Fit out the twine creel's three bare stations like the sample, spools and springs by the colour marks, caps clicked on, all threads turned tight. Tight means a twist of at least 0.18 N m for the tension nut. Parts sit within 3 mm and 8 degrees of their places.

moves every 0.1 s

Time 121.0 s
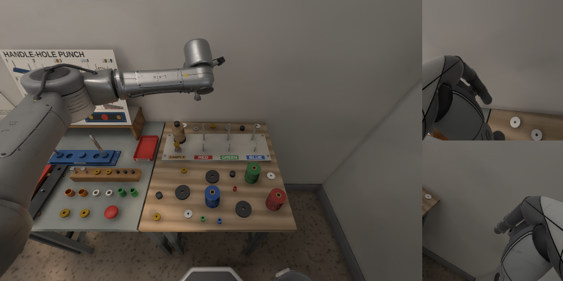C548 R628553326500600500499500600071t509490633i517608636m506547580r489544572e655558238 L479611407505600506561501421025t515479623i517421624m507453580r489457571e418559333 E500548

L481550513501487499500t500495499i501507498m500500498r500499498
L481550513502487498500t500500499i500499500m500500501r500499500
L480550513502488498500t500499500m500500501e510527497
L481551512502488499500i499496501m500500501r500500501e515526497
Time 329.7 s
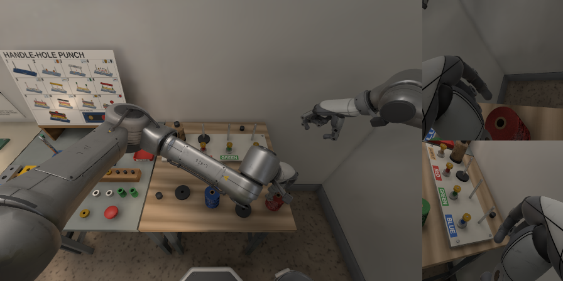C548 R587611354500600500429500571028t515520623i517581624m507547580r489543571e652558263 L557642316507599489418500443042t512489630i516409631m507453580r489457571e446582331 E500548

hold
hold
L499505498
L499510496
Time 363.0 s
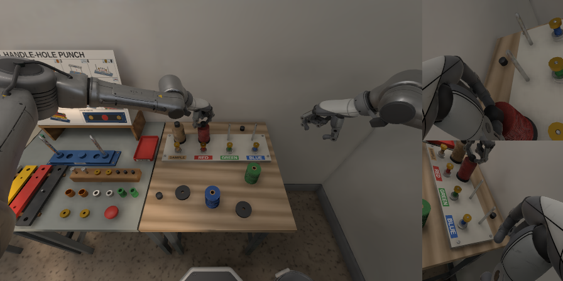C548 R587611354500600500429500571028t515520623i517581624m507547580r489543571e652557262 L491637393500600500418500443008t517467622i518432623m507453575r489456566e405553328 E500548

Lt500492498m500500497r500499497
hold
Lt501490497i502510496m500500497r500499498
Lt501482493i503518491m500499498r500499499
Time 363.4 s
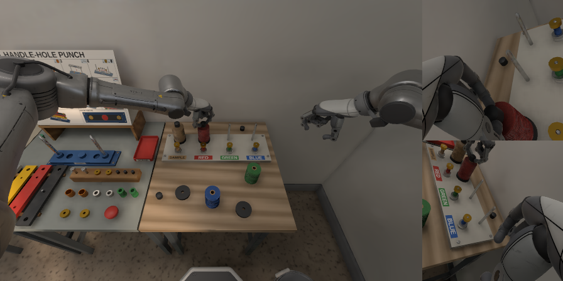C548 R587611354500600500429500571028t515520623i517581624m507547580r489543571e652557262 L491637393500600500418500443008t517467622i518432623m507453571r489455563e405553328 E500548

L499500498t503474489i505525486m500499498r500499499
L499502498t502474489r500499499
L499503498t502475490m500499499r500499498
L499503498t502475490i505525486
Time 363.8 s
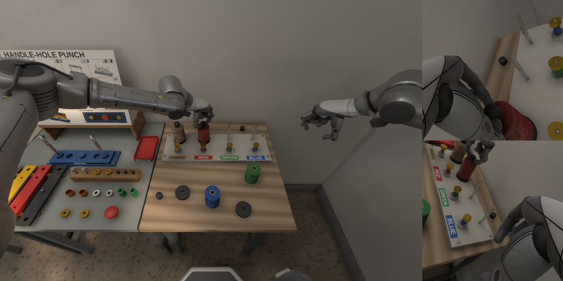C548 R587611354500600500429500571028t515520623i517581624m507547580r489543571e652557263 L491637393500600500418500443007t517465621i518433623m507452569r489454561e405554328 E500548

L499505498t502476491m500500499
L499506498t502476491
L499506498t502476491
L499506498t502475491
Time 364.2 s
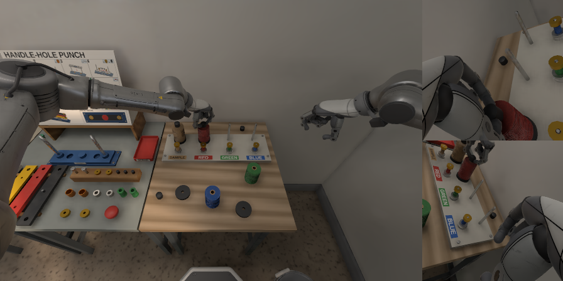C548 R587611354500600500429500571028t515520623i517581624m507547580r489543571e652558263 L491638393500600500418500443007t517465621i519433623m507452568r489454560e405555329 E500548

Lt502475491
L499502497t502475491
L499500498t502475491
L499498498t502476491
L499496497t502475491
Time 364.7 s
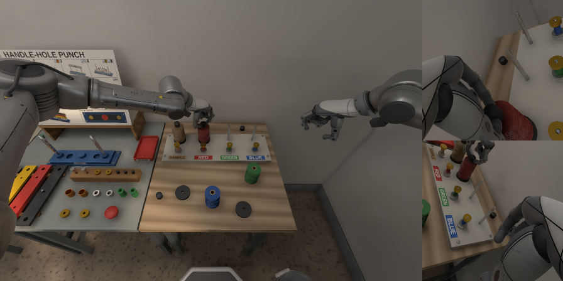C548 R587611354500600500429500571028t515520623i517581624m507547580r489543571e652557263 L491638393500600500418500442007t517465621i519433623m507452568r489454560e405554328 E500548

L499495498t502476490
R499498498 Lt502476491
L500496498t502476490
Lt502476490
R498500497500499500500t500498501i500502501 Lt501482493i503520490
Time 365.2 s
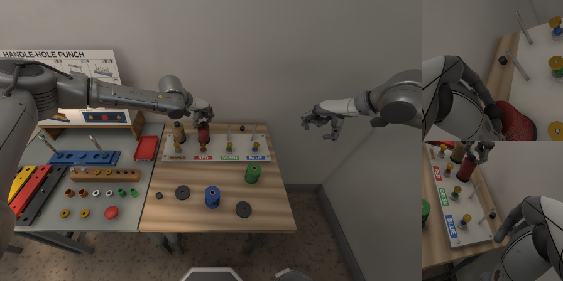C548 R587611354500600500429500571028t515520623i517581624m507547580r489543571e652557262 L491637392500600500418499442007t517465621i519432624m507452568r489454560e405554328 E500548

R492504493500496500500t499494504i500506504 L500497498t501494498i501507497
R484509487499493501500t498491507i500508507 L499498498t500501500i501500500
R474515480497489501500i499507507 L499498498i501500500
R467521475496485501500 L499496498i500499500
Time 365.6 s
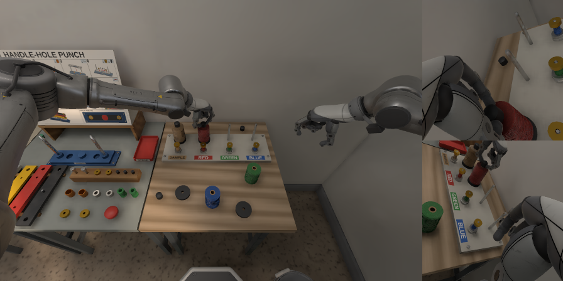C548 R581615349499600498423501564041t513512629i516590631m507547580r489543571e652560263 L491637392500600500418500443010t517467622i519430624m507452568r489454560e404554328 E500548

R462524473496482501500t500498501 L499488498t500500499i500500499
R461526471496481501500t500500501 L498480498t500502500i500498499
R460526470496481501500 L493475496t499507500i499495499m500501504r500501503e496480498
R460527470496482502500 L487475491500499500500t499503501i499498500m500501507r500502506
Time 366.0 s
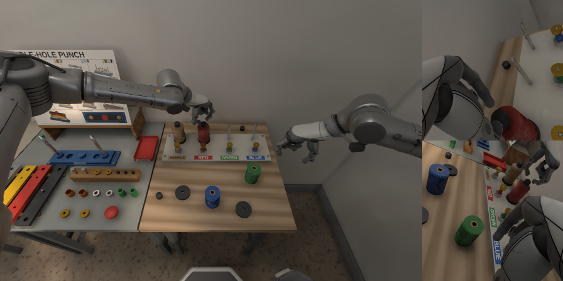C548 R568624339499600493410503544042t512511631i516591632m507547580r489543571e649570269 L491632392500600500418500443011t517468621i519429624m507452568r489454560e403549327 E500548

R460527471496482502500 L476474486500498500500t499505501i499497500m500502508r500503507
R460528471496482502500 L466475480499498500500t499506500i499495500m500500507r500502507
R460528471496482501500 L459477476499497500500i499495500m500500505r500500505
R461529471496482501500 L456479473499497500500
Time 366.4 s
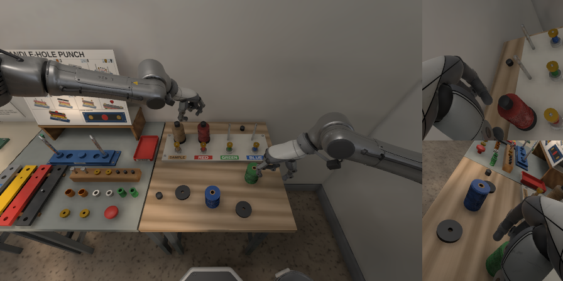C548 R550637326500599486401502517042t512511631i516591632m507547580r489543571e643583276 L478620385500600501420500440022t515476622i517422624m507453578r489457569e390541320 E500548

R462530472496482501500 L455481472499497500500t500501500r500500502
R464531473496483502500 L454483472499497500500m500500501e465483468
R467531475497484501500 L454485472499496500500e466483465
R472530479498487501500 L454486472499496500500e468485463
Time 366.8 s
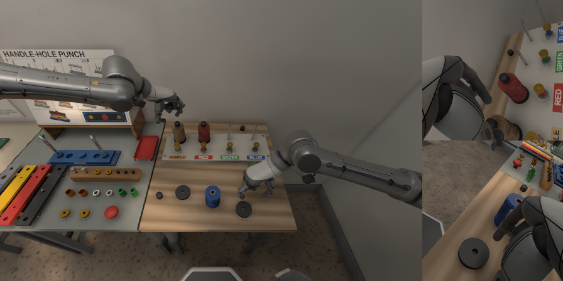C548 R535650315502598481400501492042t512511631i516591632m507547580r489543571e633596284 L460613374500600501423501436024t515477622i517421624m507453580r489457571e374534306 E500548

R480526485498491501500 L454487472499497500500e470486461
R489520491499495501500 L454489472499497500500
R495511495 L454490472499497500500
R499504497500499500500 L454493472499497501500
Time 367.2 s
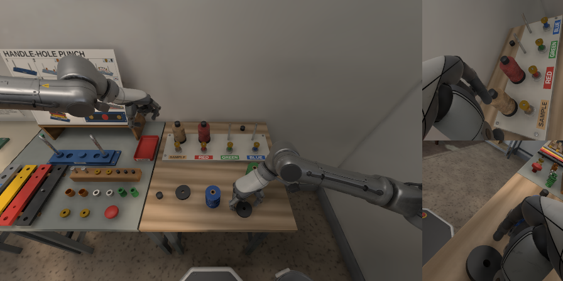C548 R530659311503598480402500483042t512511631i516591632m507547580r489543571e628603286 L442608363501600501426501433024t515477622i517421624m507453580r489457571e362529288 E500548

L458497474499497501500
L464502478499497500500
L474507484499498500500
L484510489
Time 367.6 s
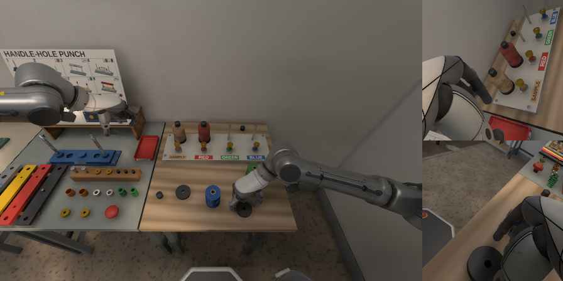C548 R530659311504598479402500482042t512511631i516591632m507547580r489543571e628603286 L428608356501600501429501430024t515477622i517421624m507453580r489457571e355528274 E500548

L493507495
hold
L500500499
R500499499
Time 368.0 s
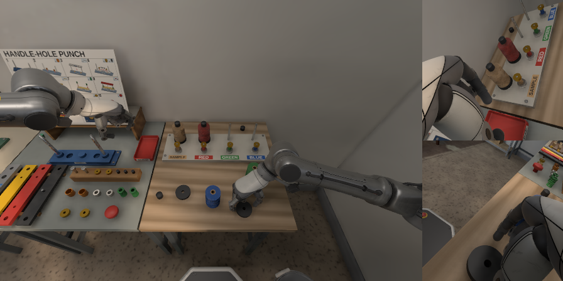C548 R530659311504598479402500482042t512511631i516591632m507547580r489543571e628603286 L425610354500600500429500430024t515477622i517421624m507453580r489457571e354529272 E500548

hold
hold
R501500500 L501499499
L502499499
hold
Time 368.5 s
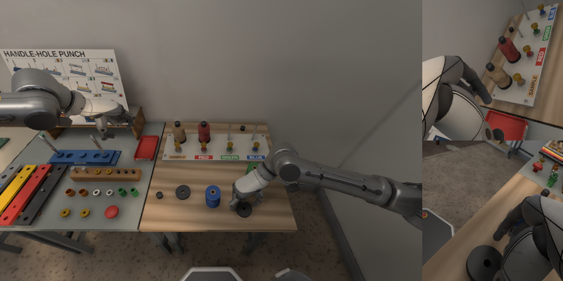C548 R530659311504598479402500482042t512511631i516591632m507547580r489543571e628603286 L425610354500600500429500430024t515477622i517421624m507453580r489457571e355529272 E500548

R501499499
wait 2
R500505500
R500510500
R500511500
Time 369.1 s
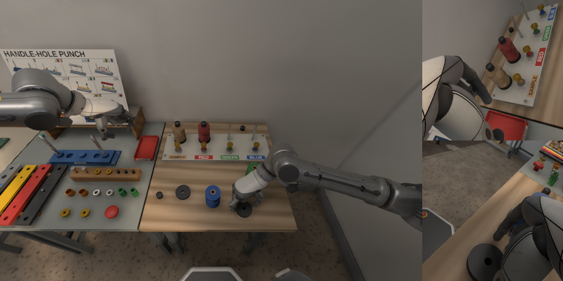C548 R530661311504598479402500482042t512511631i516591632m507547580r489543571e628604286 L425610354500600500429500430024t515477622i517421624m507453580r489457571e355529272 E500548

R500508500t500501498i500499498
R500505499t501504495i500495495
R500504499t502508492i501492492
R500504499t502510494i501491494
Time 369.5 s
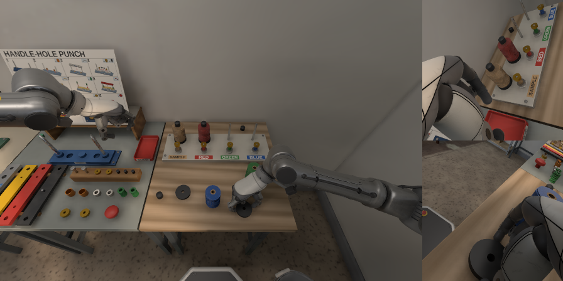C548 R530664311504598479402500482035t514515626i516585627m507547580r489543571e627605285 L425610354500600500429500430024t515477622i517421624m507453580r489457571e355529272 E500548

Rt502510496i501490496
R501501499t499499503i500498501
Rt499502503i500495500m500500498r500500498
Rt500507502i501492499m500500496r500500497
